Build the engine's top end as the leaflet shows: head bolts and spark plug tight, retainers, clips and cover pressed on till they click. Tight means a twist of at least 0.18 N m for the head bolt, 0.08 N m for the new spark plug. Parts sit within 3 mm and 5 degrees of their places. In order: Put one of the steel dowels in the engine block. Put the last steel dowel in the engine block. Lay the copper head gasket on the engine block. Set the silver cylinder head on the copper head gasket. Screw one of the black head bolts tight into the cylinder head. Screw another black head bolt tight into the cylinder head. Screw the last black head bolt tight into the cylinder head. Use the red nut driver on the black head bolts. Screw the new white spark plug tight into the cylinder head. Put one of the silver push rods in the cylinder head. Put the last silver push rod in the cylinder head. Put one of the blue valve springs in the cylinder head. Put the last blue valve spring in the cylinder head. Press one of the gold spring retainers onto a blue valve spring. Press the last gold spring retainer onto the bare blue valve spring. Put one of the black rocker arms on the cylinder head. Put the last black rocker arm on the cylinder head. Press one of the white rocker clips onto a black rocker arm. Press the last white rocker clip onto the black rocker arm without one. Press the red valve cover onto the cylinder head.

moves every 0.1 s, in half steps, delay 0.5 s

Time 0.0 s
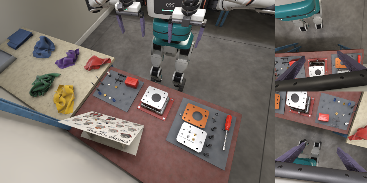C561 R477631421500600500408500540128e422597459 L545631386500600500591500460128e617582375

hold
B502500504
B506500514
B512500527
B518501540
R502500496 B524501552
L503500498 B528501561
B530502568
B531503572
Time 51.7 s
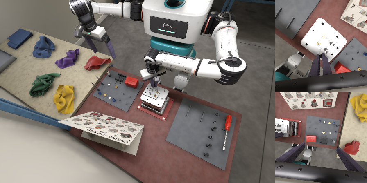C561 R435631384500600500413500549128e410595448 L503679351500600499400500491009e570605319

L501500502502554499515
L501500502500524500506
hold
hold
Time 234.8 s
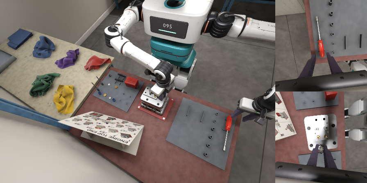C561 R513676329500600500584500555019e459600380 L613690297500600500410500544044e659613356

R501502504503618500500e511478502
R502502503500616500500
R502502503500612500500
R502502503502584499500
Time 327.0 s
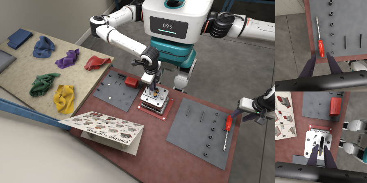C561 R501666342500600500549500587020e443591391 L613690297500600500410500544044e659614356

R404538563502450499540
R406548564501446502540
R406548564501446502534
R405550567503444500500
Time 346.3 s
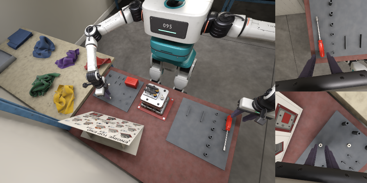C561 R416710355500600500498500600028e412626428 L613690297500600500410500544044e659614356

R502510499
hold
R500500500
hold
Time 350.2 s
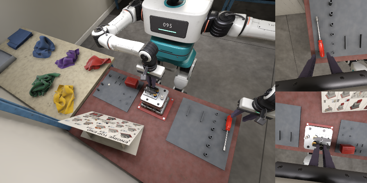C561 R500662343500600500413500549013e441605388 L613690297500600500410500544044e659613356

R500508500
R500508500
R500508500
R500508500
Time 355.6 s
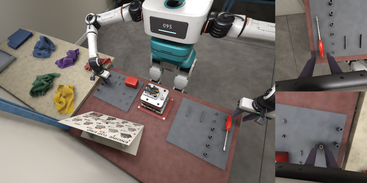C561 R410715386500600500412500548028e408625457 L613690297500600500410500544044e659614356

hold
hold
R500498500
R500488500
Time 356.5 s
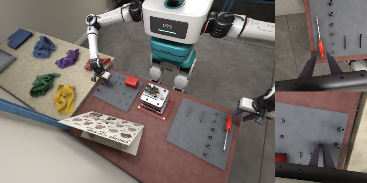C561 R410716386500600500412500548014e408625457 L613690297500600500410500544044e659614356

R590442449
R593444447
R593444447
R591444448e513484418
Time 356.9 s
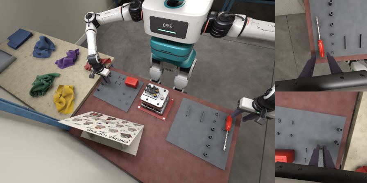C561 R417702382500600500412500548014e408621456 L613690297500600500410500544044e659613356

R591444448e519476413
R594446449
R593446447
R593444447
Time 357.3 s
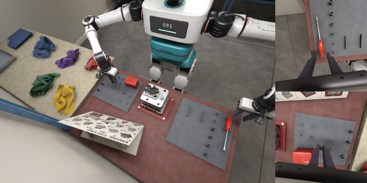C561 R437689371500600500412500548014e409620440 L613690297500600500410500544044e659613356

R591444448
R591446448
R593446447
R591450448
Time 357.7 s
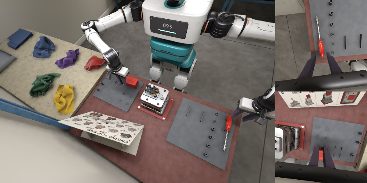C561 R457677359500600501412500548014e414615420 L613690297500600500410500544044e659614356

R585460453
R573470457
R556492468
R539510478
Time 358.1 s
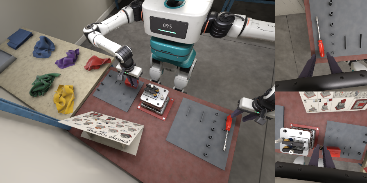C561 R478665347500600501413500548014e427608401 L613690297500600500410500544044e659614356

R519516488
R505512496
R500508500
hold
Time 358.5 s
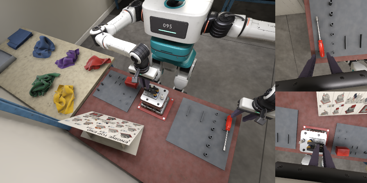C561 R494659338500600501412499548014e441604389 L613690297500600500410500544044e659614356

hold
hold
R498502501
R497504500
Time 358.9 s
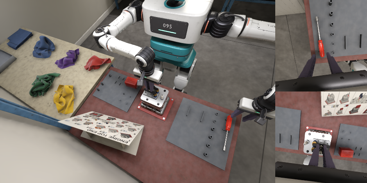C561 R496661337500600500412500548014e442606387 L613690297500600500410500544044e659614356

R497506500
R500508500
R500510500
R500510500
R500510500
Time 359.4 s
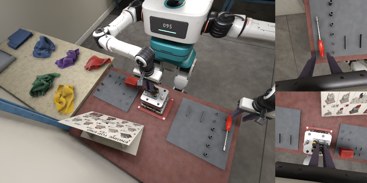C561 R496662337500600500412500548014e442606388 L613690297500600500410500544044e659614356

R500508500
R500508500
R500508500
R500508500
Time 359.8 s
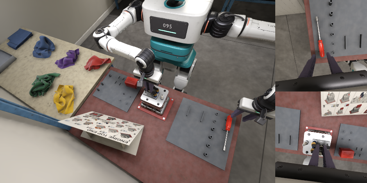C561 R496664337500600500412500548014e442607388 L613690297500600500410500544044e659614356

hold
R498506501
R498500501
R498496501
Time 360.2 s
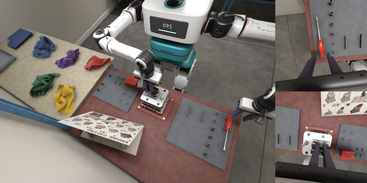C561 R496665336500600500412500548014e442608388 L613690297500600500410500544044e659614356

hold
hold
R500500500
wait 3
R500500500500500500515
R500500500500500500508
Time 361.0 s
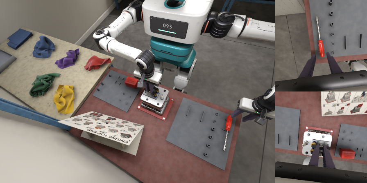C561 R496665336500600500412500548014e442608388 L613690297500600500410500544044e659614356

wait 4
R500498500
R500488500
R497474502500502500540
R483466521500514500540
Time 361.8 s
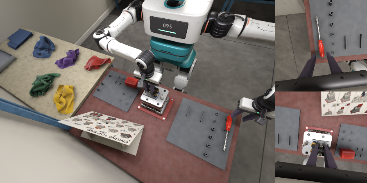C561 R496665337500600500412500548022e442608388 L613690297500600500410500544044e659614356

R465468544500528500540
R445488567500546500540
R433512581500564500540
R432538582501572502528
R436556578503574500500
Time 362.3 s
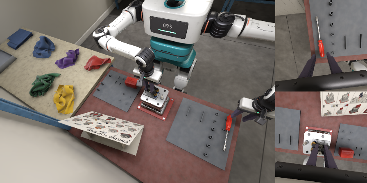C561 R495660338500600500415500552022e440605389 L613690297500600500410500544044e659614356

R443572574502574499500
R446578568502574499500
R448582564503574500500
R449582562503572500500
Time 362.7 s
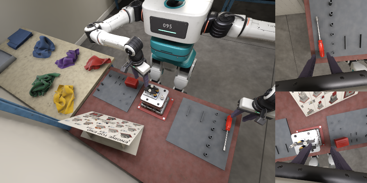C561 R481662354500600499445501584084e425606403 L613690297500600500410500544044e659614356

R455576557500564500500
R461566547500552500500
R474556532500534500500
R486548518500518500500e497512522
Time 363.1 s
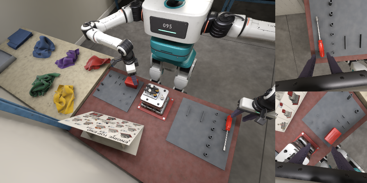C561 R469679370500600500499500600084e414615421 L613690297500600500410500544044e659614356

R493532508
R497516502
R498508501
hold
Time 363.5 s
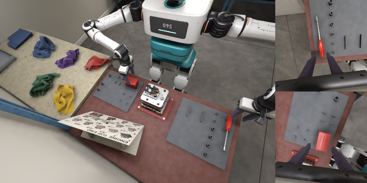C561 R461694380500600499538500593084e410622435 L613690297500600500410500544044e659614356

R500500500
hold
R500500500
R500510500
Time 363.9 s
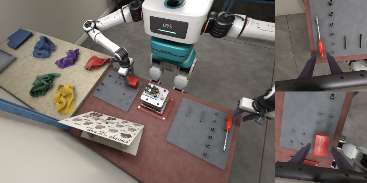C561 R460699381500600500540500592084e409623437 L613690297500600500410500544044e659614356

R500524500
R502534499
R502536499
R500530500
R500522500500500500460
R500512500500502500460
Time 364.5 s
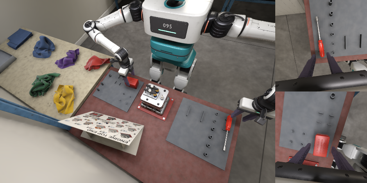C561 R460700381500600500540500592084e410624436 L613690297500600500410500544044e659614356

R500504500500502500460
R500500500500500500468
hold
hold
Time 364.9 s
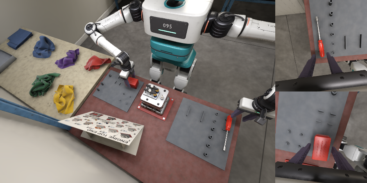C561 R460708381500600500540500592084e410627436 L613690297500600500410500544044e659614356

R500498500
R500484500
R502462499
R508432491
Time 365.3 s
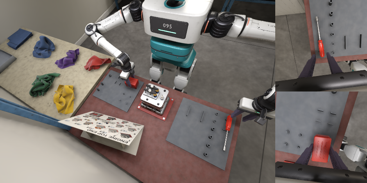C561 R460709381500600500541500591060e410628436 L613690297500600500410500544044e659614356

R518406481500502500500
R533394465
R544394452501504502500e519448425
R549394445501506502500
R550394447
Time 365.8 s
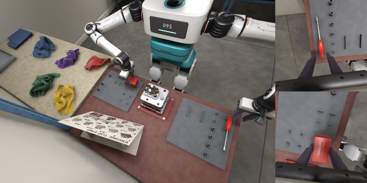C561 R460703381500600500541500591060e410624435 L613690297500600500410500544044e659614356

R552396446500504500500
R554398442499504498500
R560414434499504498500
R569434425500504500500e570442430
